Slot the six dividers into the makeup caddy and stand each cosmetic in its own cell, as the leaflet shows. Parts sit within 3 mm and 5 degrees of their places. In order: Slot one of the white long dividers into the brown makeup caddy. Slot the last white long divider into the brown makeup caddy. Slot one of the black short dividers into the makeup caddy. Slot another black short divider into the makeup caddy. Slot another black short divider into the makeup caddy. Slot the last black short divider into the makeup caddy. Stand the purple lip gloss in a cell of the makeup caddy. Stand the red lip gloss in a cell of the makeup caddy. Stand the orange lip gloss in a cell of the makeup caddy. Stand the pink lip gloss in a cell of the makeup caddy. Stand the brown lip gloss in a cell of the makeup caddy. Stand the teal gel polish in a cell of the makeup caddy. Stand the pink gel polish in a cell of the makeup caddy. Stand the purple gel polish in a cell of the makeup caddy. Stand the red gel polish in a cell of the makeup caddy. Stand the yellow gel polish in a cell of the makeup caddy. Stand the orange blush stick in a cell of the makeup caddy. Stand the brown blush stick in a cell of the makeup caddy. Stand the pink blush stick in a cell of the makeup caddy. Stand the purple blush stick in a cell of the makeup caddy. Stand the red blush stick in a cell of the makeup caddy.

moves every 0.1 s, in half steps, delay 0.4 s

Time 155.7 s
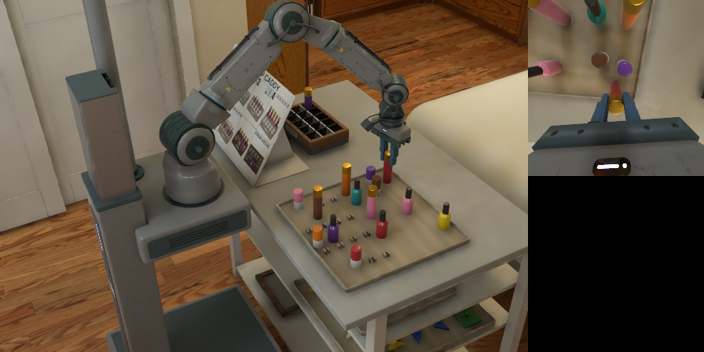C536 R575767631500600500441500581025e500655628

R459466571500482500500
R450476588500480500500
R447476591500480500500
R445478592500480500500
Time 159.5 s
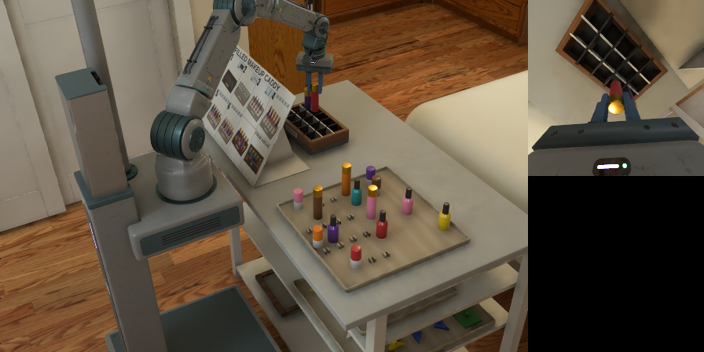C536 R528757719499600500403499526025e475658658

R501500497
hold
hold
hold
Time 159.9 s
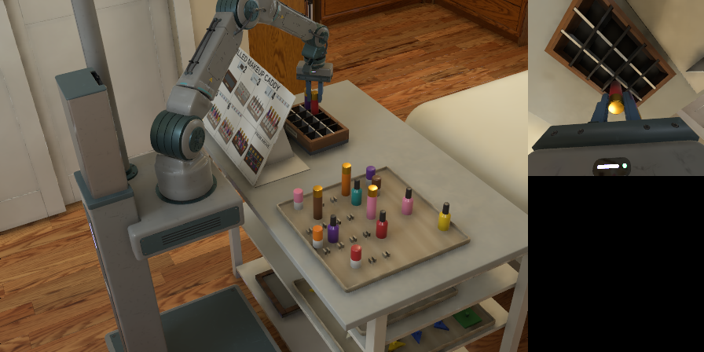C536 R528763718499600500403500526025e476661659

R503500497
hold
R503502497
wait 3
R499504498
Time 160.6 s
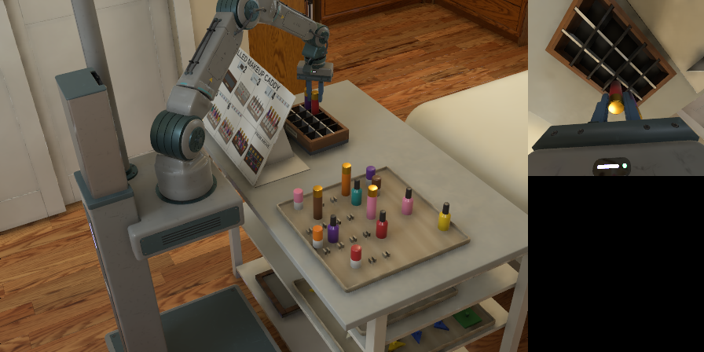C536 R529763719500600500403500526025e476661659

R499508498
R499510496
R500510496500500500510
R500508496500500500509
R501504497
hold
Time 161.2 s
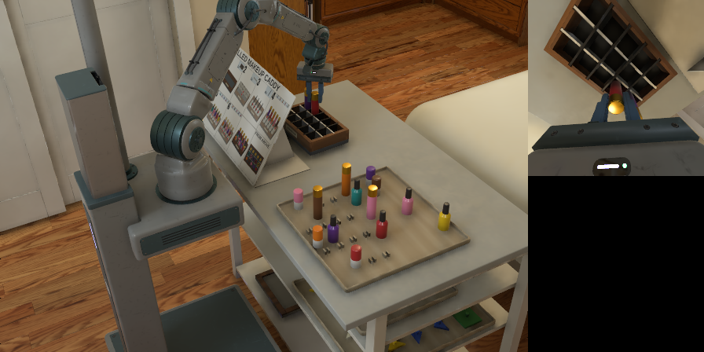C536 R528764719500600500403500526025e476661659

R501498497
R501490497
R500474496
R502448493
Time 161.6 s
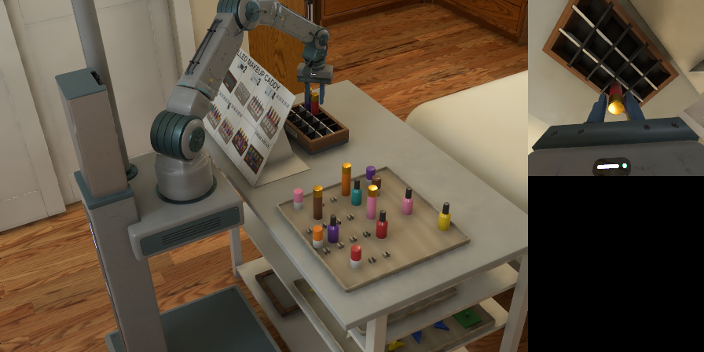C536 R528765719500600500403500526034e476662660

R501432487
R506440466
R511462438500500500512
R517484410
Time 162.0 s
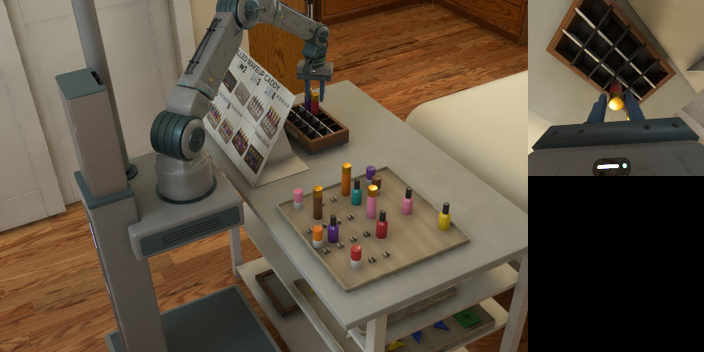C536 R528761719500600500403500526034e476661659

R519498392
R520506383500502500500
R520506383e490474474
R520506383e491478476
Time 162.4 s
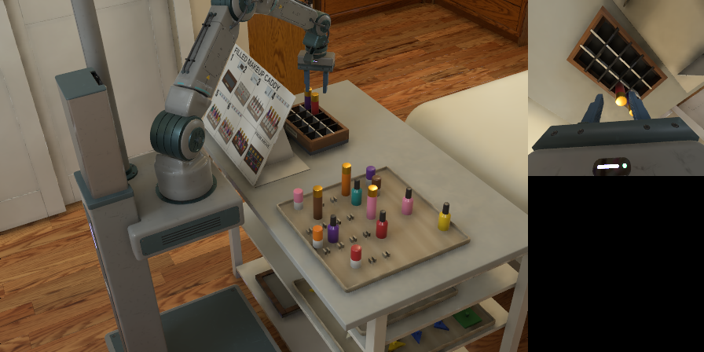C536 R530750710500600500403500526046e474653653

R520506383
R522506383
R522504383
R520506383
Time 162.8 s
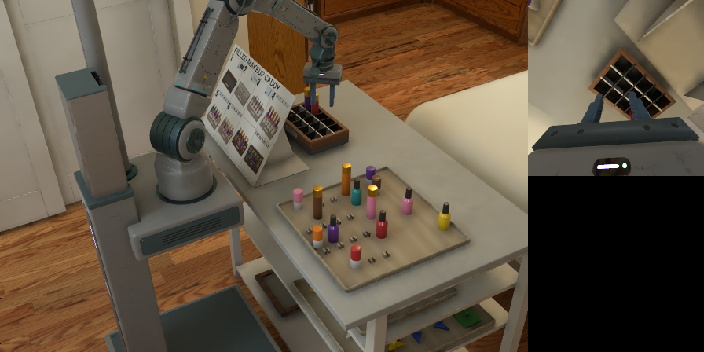C536 R533751687500600500404500527046e475644642

R520506383
R519506381
R522506383500502500500
R520506383
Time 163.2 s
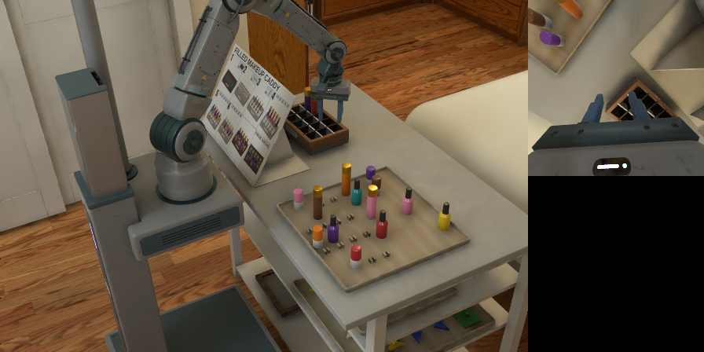C536 R537752664500600500404500526046e476638632

R521508385e497492482
R519506397
R515506415
R510504443
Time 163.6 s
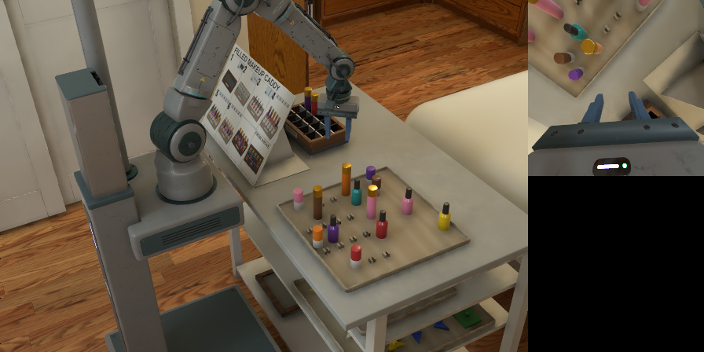C536 R540752640500600500404500527046e479635621

R506504466
R503504484
hold
R501502497
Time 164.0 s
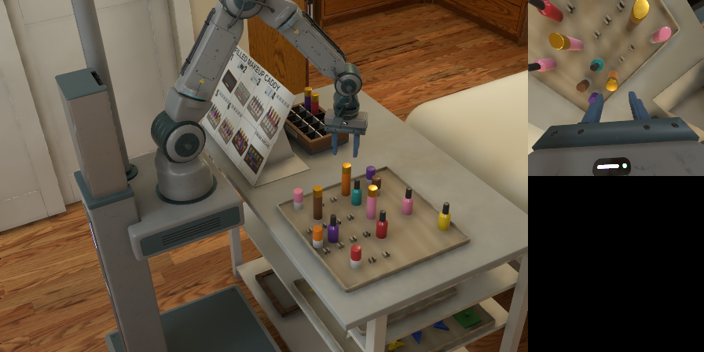C536 R543753621500600500404500527046e482634614

hold
R501504497
R503512497
R503522497
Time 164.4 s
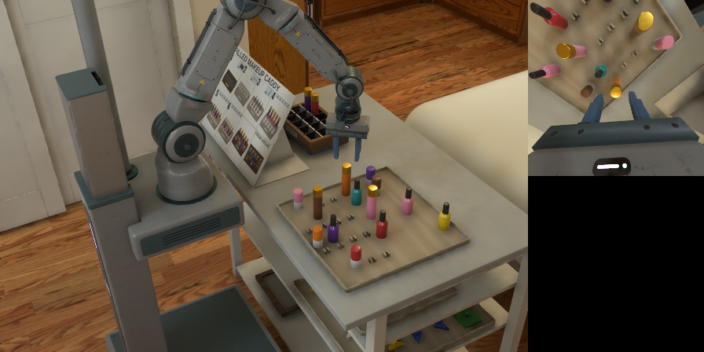C536 R544753618500600500404500527046e483634612

R503536497
R500548496
R500552496
R499550498
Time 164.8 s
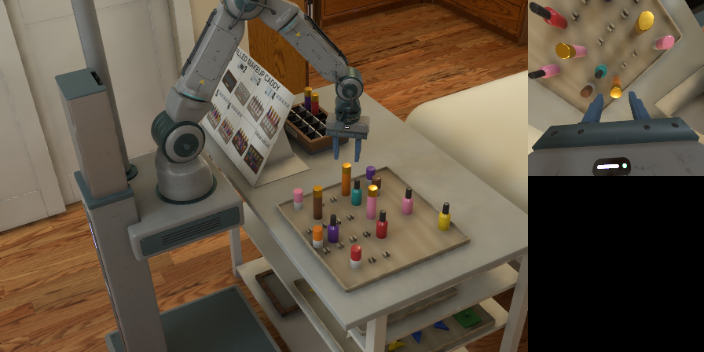C536 R544754618500600500404500527046e483635612

R501536497
R501524497
hold
hold
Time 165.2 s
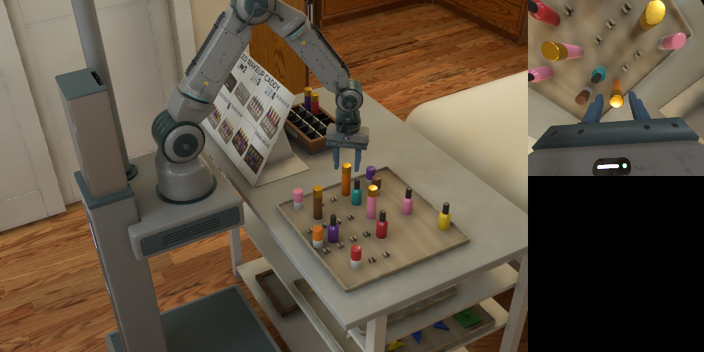C536 R544763618500600500404500527046e488638613

hold
R501502497500500500460
R501502497500500500460
R501502497500500500466
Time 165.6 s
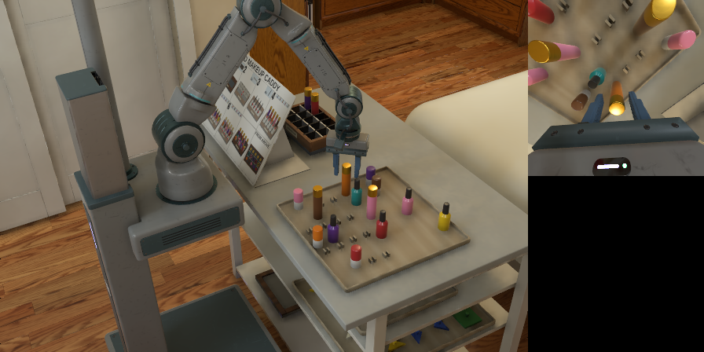C536 R544767618500600500404500527046e492640613

hold
hold
hold
hold
hold
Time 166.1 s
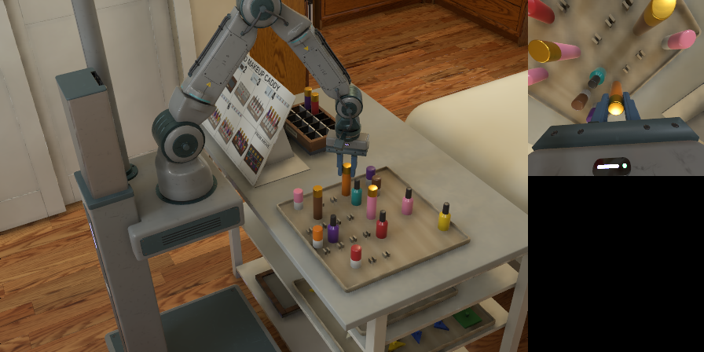C536 R544767618500600500404500527025e491640614

R502504499
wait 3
R501492497
R500478500
R500458511
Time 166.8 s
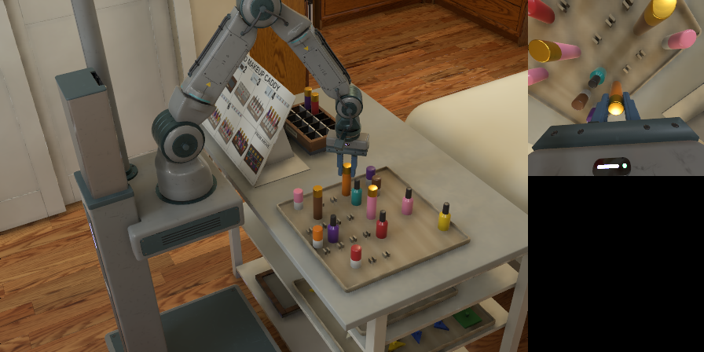C536 R544767618500600500404500527025e492641614

R496448529
R492454559
R486466587
R484474604498498501500
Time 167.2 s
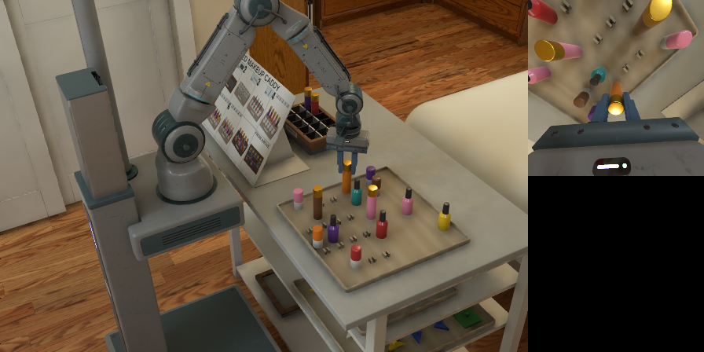C536 R544764618500600500404500527025e490639613

R484474609
R484476609500498500500e466506562
R485476608e470510561
R487476607503498501500e473514559
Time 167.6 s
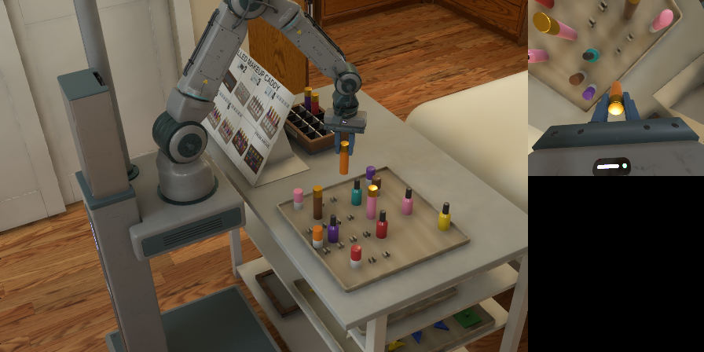C536 R543755632500600500404500527025e483636617

R490476604503498501500
R494478603
R489478607500498500500
R486476610500496500500
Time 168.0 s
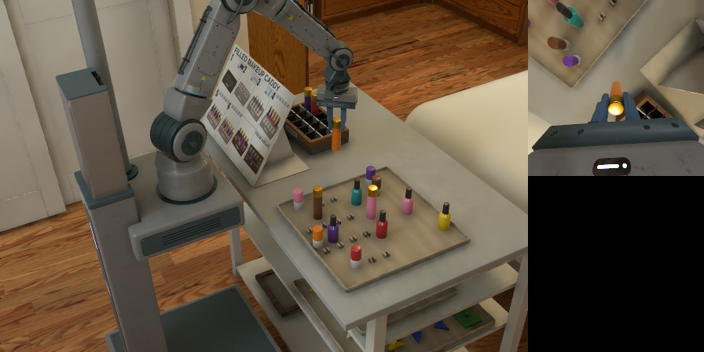C536 R539750655500600499403501526025e477636626

R485476608
R489476607
R489478605
R489480594502498499500
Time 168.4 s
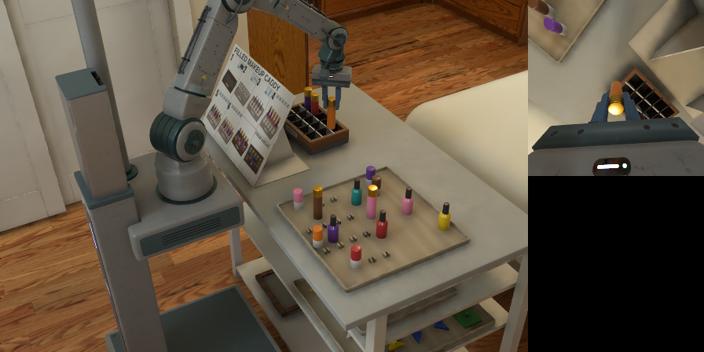C536 R537745677500600499403500525025e475639634

R491484578
R496488551
R498494529
R499498509
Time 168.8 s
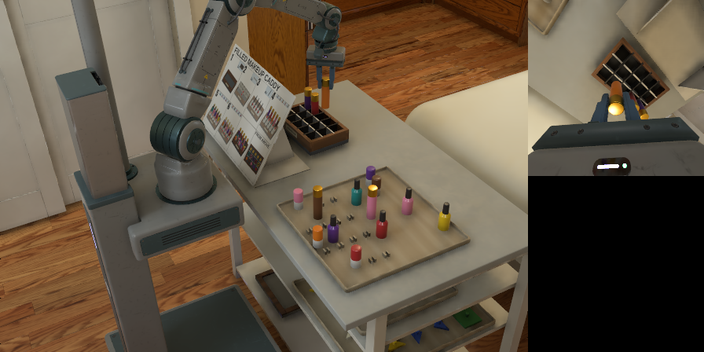C536 R535739700500600499403500524025e474644643

hold
hold
hold
hold
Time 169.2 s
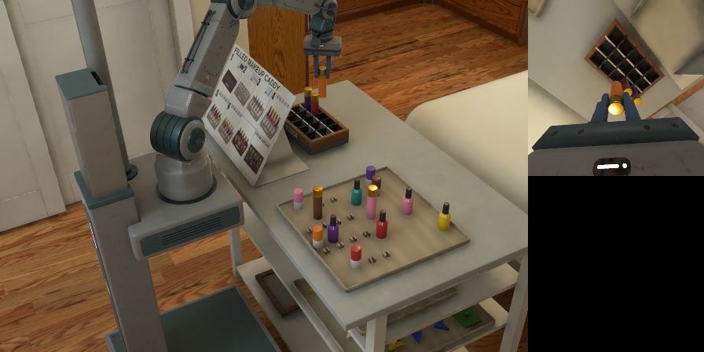C536 R534737710500600500403500523025e475649648

hold
R502502495
hold
hold
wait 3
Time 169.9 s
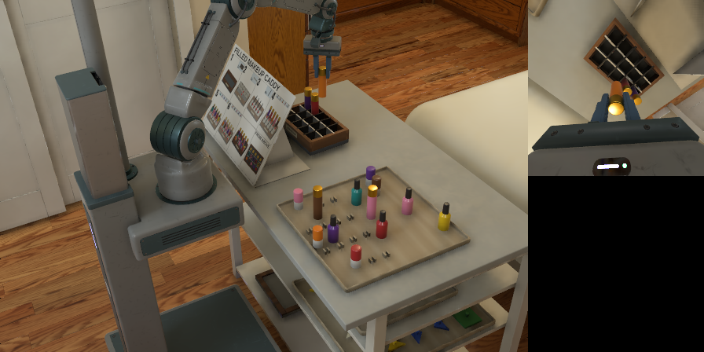C536 R534737710500600500403500523025e475649648

hold
R500510496
R500524496e489524534
R500546494
R497562493
R497576493
R498580494
R499576496
